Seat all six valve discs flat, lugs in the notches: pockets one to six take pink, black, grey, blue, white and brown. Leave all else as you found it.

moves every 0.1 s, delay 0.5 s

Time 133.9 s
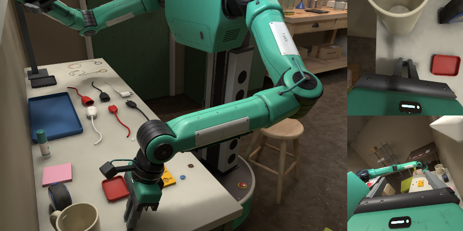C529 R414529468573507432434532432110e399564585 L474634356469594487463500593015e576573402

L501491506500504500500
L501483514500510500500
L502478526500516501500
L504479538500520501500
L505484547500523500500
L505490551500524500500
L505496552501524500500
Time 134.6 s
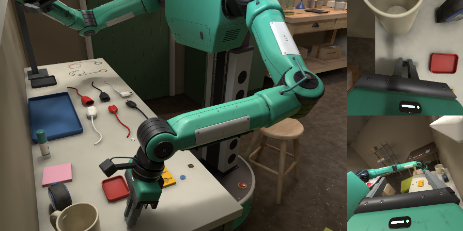C529 R413529467573507432434532432110e399564585 L474631358468594490469500595015e578571402

L505501552501525499500
L505506548501524500500
L505509542501521500500
L503511529500516500500
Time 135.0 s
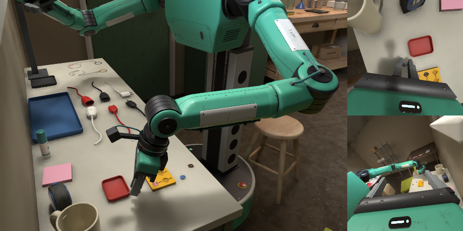C529 R414529468573507432434531432110e399564585 L476624377466594500502501600015e586568401

L502510517500511500500
L501506508501506500500
hold
hold
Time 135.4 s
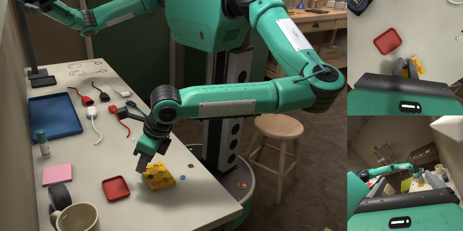C529 R414529468573507432434532432110e399564585 L479627399469594513539501592015e589569402

L501499501
hold
hold
hold
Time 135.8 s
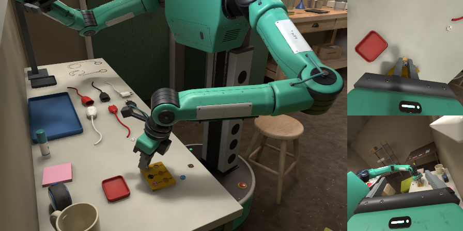C529 R413529467573507432434532432110e399564585 L479630401470594516546500589015e588570403

L500501501
L501503500
L501503500
L501502501
L500502501
L500502501
hold
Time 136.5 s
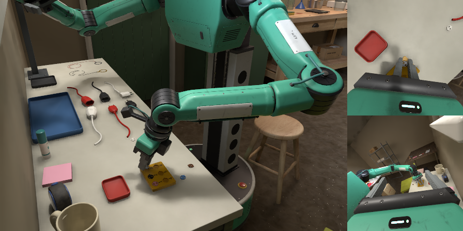C529 R413529468573507432434532432110e399564585 L479631401470594516546500589015e588571403

hold
hold
hold
hold
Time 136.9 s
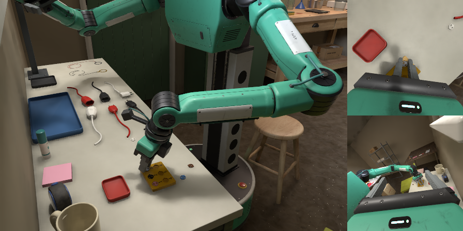C529 R413529468573507432434532432110e399564585 L479632401470594516546500589015e588571403

L501500501500500500503
hold
hold
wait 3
L503494500500495499500
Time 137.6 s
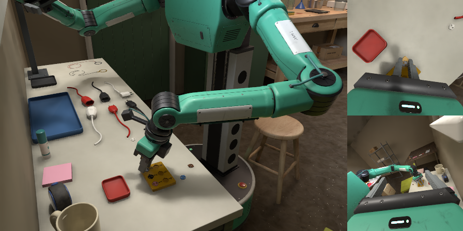C529 R413529468573507432434532432110e399564585 L479632401470594516546500589018e589571403

L506487499500489499506
L511484497499482500500
L517485496499477500500
L521488495500474500500
L523492494500473500500
L523496494500473499500
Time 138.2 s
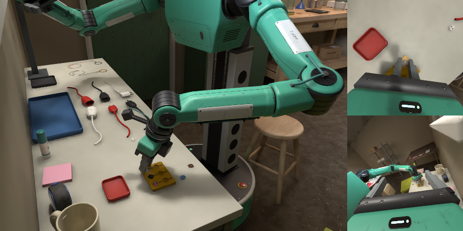C529 R413529467573507432434532432110e399564585 L480629401469594513539500592024e590570403

L524498494500473499500
L524501494500473500500
L523504495500473500500
L522508495500474499500
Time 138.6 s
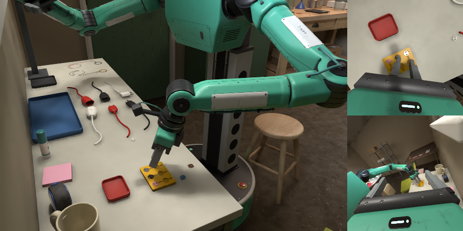C529 R414529468573507432434531432110e399564585 L490624398467594498496500600024e600565403

L519511495500476499500
L513511498500482500500
L507510499500488500500
L503506500
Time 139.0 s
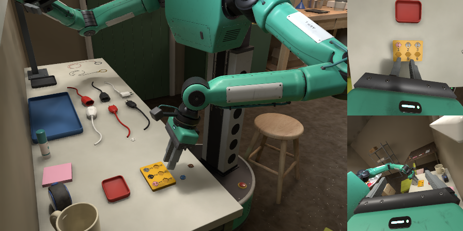C529 R414529467573507432434532432110e399564585 L499625395469594487461500592024e608560405

L501501501
hold
hold
L501499501500499500500
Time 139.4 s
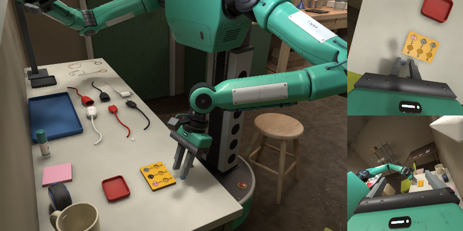C529 R414529467573507432434532432110e399564585 L505630393474594479436500577024e611561406

hold
L500499501
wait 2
L501502501
L501506501
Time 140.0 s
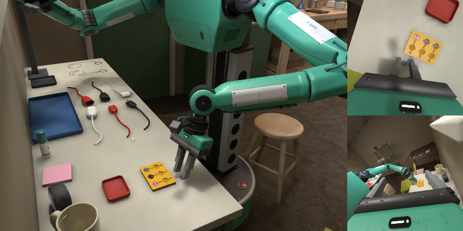C529 R414529467573507432434532432110e399564585 L505631393475595479435500576024e611561407

L501506501
L500504500
L500503500
L501503501
hold
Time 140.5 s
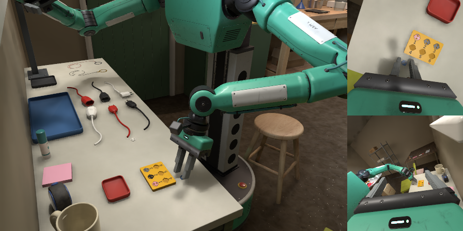C529 R414529467573507432434532432110e399564585 L505633393475595479435500576024e611562407

hold
hold
hold
hold
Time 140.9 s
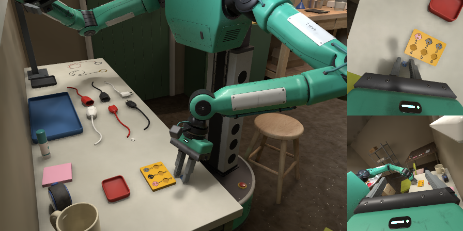C529 R413529468573507432434531432110e399564585 L505634393475594479435500576024e611563407

L501501501500500500490
hold
hold
L500501501500500499497
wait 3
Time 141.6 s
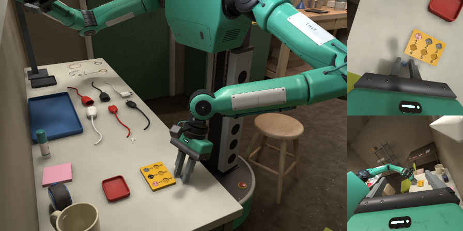C529 R414529468573507432434532432110e399564585 L505634393475594479435500576016e611563407

hold
L499492500500494500500
L496484499500487500500
L491481496500480500500
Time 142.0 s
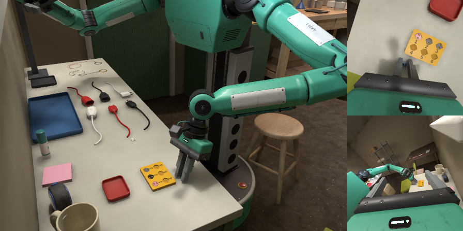C529 R414529468573507432434531432110e399564585 L505634393476595479435501576015e610563407

L488483495500475500500
L486488494499472500500e473519497
L486494493499471500500e469520498
L487500494500472500500
L488505495500473500500
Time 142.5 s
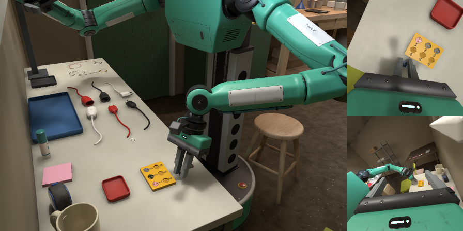C529 R414529468573507432434532432110e399564585 L503628392481595474419500559015e607565406

L492508497499479500500
L496508499499487500500
L499504500500494500500
L501501501500498500500
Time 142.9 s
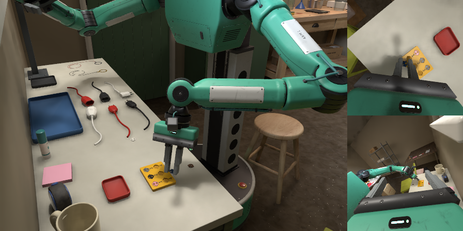C529 R413529467573507432434532432110e399564585 L497626389492595469403500525015e595573406

L500499501
L500499501
hold
hold
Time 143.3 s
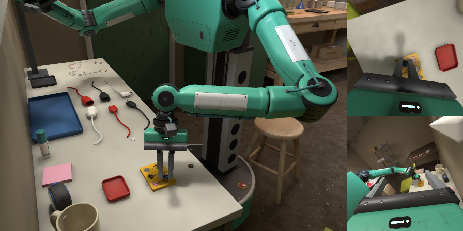C529 R413529468573507432434532432110e399564585 L495630388499595468400500502015e589579407

hold
L501502500
L500504500
L500504500
L500503500
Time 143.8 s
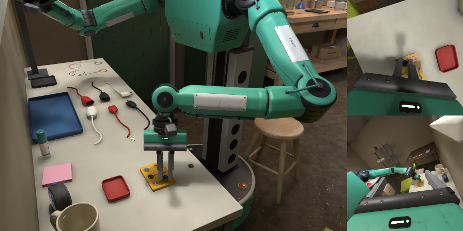C529 R413529468573507432434532432110e399564585 L495630388499595467400500502015e589579407

L501501501
hold
hold
hold
hold
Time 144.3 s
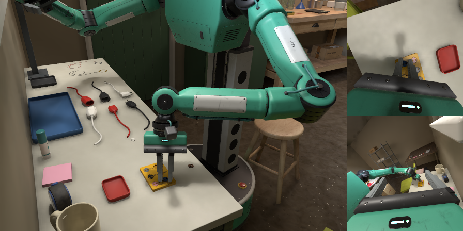C529 R413529467573507432434532432110e399564585 L495632387499595468400500502015e589579407

L500500501500500500504
hold
hold
hold
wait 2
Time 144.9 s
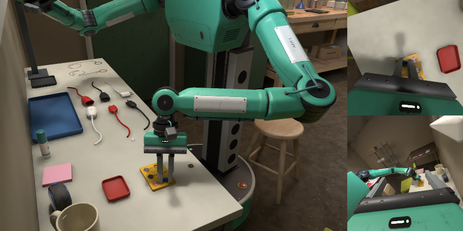C529 R413529468573507432434532432110e399564585 L495632388499595467400500502019e589579407

L497492507
L492485515500500500505
L486483527
L481486537
L477490543e468508500
L475493546e464498495
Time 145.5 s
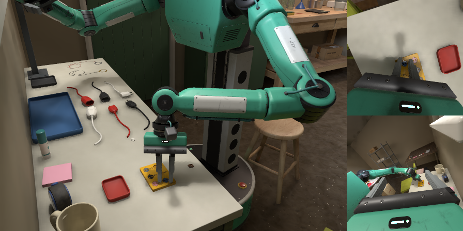C529 R413529468573507432434532432110e399564585 L495632388499595468400500502019e588579407

L475496546e461491492
L476498546e459488493
L477501546e457488495
L477504545501501500500e456491500
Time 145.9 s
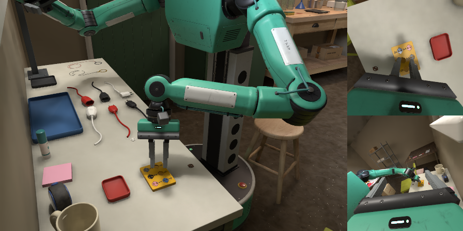C529 R414529468573507432434532432110e399564585 L487625401499595467400500502024e579583408

L478508542e458494504
L481510536e464501508
L487511525
L493511515
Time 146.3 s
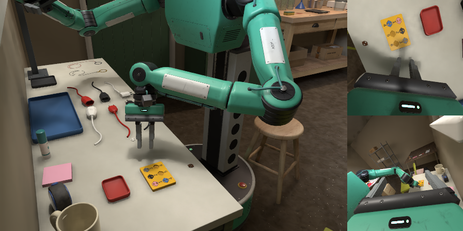C529 R413529468573507432434532432110e399564585 L476624421499594467400500502024e561578405

L497506507
hold
hold
hold
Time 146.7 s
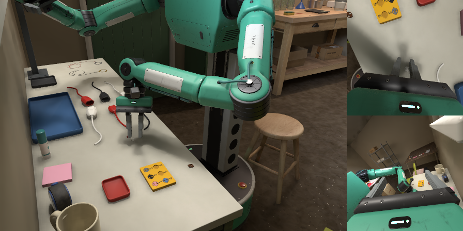C529 R413529468573507432434532432110e399564585 L466629439499595467400500503024e546578408

hold
hold
hold
L502500500
hold
